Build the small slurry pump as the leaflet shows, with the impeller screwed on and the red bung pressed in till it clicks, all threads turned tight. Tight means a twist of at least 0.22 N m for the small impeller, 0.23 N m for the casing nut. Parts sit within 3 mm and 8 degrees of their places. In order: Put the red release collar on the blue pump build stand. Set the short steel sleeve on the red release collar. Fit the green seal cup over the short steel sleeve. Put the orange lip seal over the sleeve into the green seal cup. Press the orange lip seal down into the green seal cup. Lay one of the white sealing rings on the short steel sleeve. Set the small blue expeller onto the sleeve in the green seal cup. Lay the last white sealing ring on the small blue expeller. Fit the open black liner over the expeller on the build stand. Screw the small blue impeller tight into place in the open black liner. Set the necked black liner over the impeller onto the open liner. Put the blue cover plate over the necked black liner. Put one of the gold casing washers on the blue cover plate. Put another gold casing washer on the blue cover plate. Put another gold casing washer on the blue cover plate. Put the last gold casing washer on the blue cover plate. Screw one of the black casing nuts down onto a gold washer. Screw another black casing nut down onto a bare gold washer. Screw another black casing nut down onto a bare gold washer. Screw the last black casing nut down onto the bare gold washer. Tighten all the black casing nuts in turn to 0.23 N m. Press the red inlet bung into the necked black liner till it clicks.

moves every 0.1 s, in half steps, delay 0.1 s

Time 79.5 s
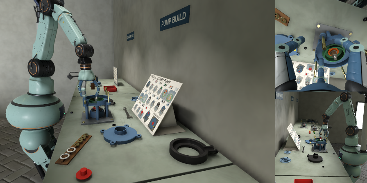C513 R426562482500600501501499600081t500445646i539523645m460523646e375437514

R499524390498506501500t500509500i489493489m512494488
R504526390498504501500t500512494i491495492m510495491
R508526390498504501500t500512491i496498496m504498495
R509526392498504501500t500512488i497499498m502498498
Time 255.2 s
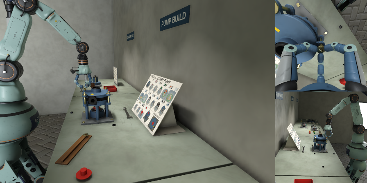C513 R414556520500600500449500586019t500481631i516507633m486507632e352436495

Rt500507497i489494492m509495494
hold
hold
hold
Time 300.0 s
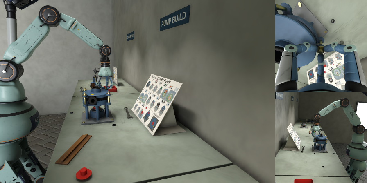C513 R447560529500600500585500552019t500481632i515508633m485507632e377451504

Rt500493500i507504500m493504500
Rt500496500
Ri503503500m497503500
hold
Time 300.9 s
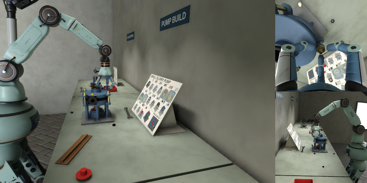C513 R447559529500600500585500552033t500475632i521512633m479512632e377451504

R495480509
R488486526499496498500
R475500551500488500500
R466514573500482500500
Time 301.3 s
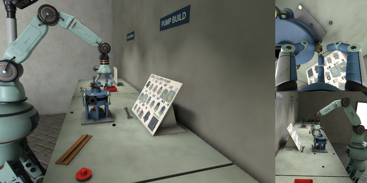C513 R444557535500600500583500555033t500475632i521512633m479512632e374450506

R460524585500478500500
R456528591500476500500
R455532594500476500500
R456532591501478502500
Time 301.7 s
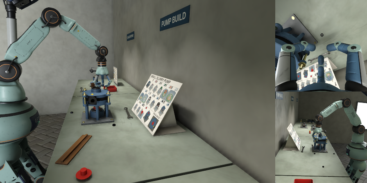C513 R435563555500600499572500569033t500475632i521512633m479512632e373452515

R458532590503476501500
R458534590502476499500
R455534589500476500500
R456532591500476500500
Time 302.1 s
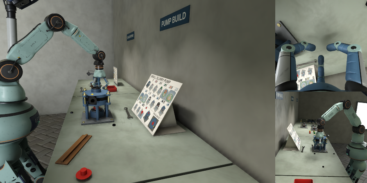C513 R425570575500600499559501581033t500475632i521512633m479512632e373458526

R456532591503476501500
R454534592503476501500
R456534591500478500500
R458536590500478500500
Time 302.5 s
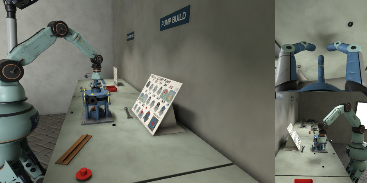C513 R416577595500600499543501590033t500475632i521512633m479512632e371466539

R457538588503476501500
R458542586503476501500
R460546580502478499500
R469548565502482499500
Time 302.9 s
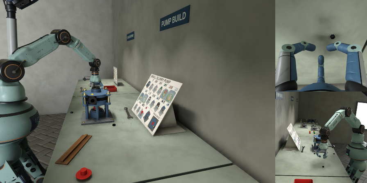C513 R407587614500600499527501596033t500475632i521512633m479512632e368478551

R482546542500488500500
R492538521500492500500
R497526508
R498514501
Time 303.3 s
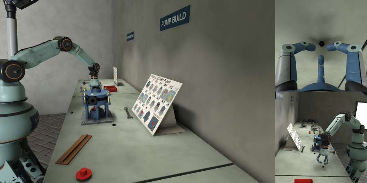C513 R404595620500600499520501598033t500475632i521513633m479512632e368486556

R499506498
hold
hold
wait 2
R498508501502504499500t500502500i498498499m502499499
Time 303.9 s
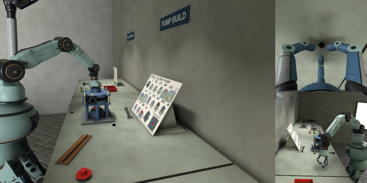C513 R404596620500600499520501598033t500475632i521512633m479512632e368486556

R498518501502508499500t500505499i494496497m506497498
R497526499500508500500t500502500i497498499m502499499
R498530501501508502500t500504498i494497497m506497497
R500524500t500499501i502501502m498501502
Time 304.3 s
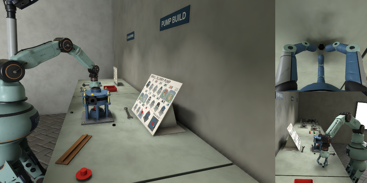C513 R404600620500600500525500597025t500479632i517510631m482510631e369488557

R500516500m498501502
Ri504502502
R500502500
hold
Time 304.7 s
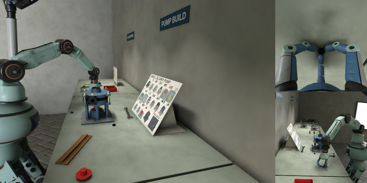C513 R404603620500600500527500596028t500478633i519511633m481511633e369490558

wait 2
R500502500
R500504500
R500504500
R500500500
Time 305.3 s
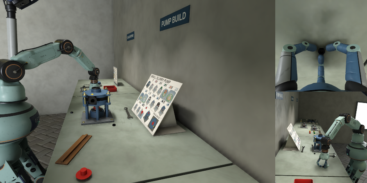C513 R404603620500600500527500596029t500478633i520511633m481511633e369490558

Rm499501500
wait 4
Rt500505500i496498500m504497500
hold
Ri496498500
Rt500504500i496497500m504498500
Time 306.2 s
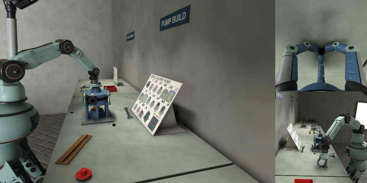C513 R404603620500600500527500596021t500482633i516510633m484509633e369490558

Ri496497500m504498500
Rt500503500i496497500m504498500
Rt500504500i495498500m505498500
Rt500500499i499500499m501500499
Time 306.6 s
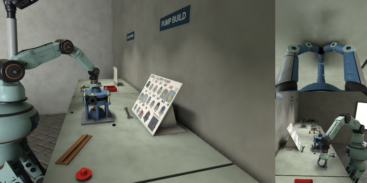C513 R404603620500600500527500596014t500485633i513507633m487508633e369490558

Rt500501498i496498497m504498497
Rt500503497i493497495m506496495
Rt500505497i492496495m507496495
hold
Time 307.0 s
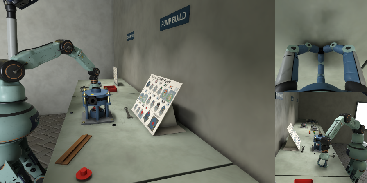C513 R404603620500600500527500596013t500485632i512507632m487507632e369490558

Ri494497496
Rt500504498
hold
hold
R500494500
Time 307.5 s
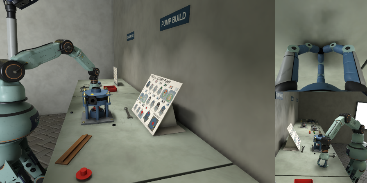C513 R404603620500600500527500596012t500486632i512507632m487507632e369490558

R500486500
R501474497500498500500
R503464492500494500500
R511450477500480500500
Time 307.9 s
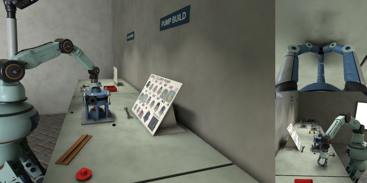C513 R404599620500600500525500597012t500486632i512507632m487507632e369486556

R522440457499464498500
R530436436499454498500
R536438421500448500500
R542444414498444501500
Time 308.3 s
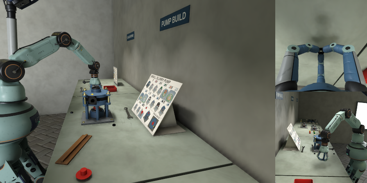C513 R409586609500600501497499600012t500486632i512507632m487507632e370472546

R543450412498444501500
R544454409499446498500
R544456409499446498500
R544456409497444499500
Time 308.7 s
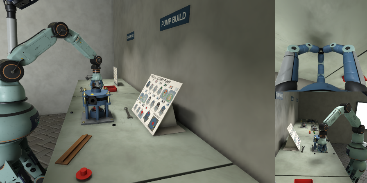C513 R417576591500600501461499592012t500486632i512507632m487507632e371463536

R544456409497444499500
R544456409498446501500
R542456410500446500500
R542456410499444498500
